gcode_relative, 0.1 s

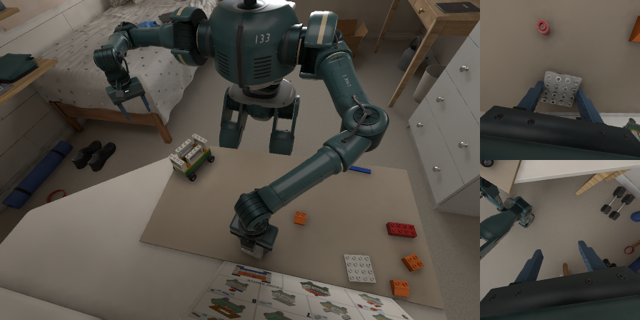R 259 -390 131, 0 0 -100, 77 -63 0, 69. L 566 159 22, 0 0 -100, 11 99 0, 63. Base. Camera 744 225 653, -56 -25 -79, -32 95 -7

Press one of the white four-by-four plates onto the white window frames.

T2 G91 G1 X-0.5 Y-0.4 Z2.7 A0.0 B0.0 C0.0 S53.0
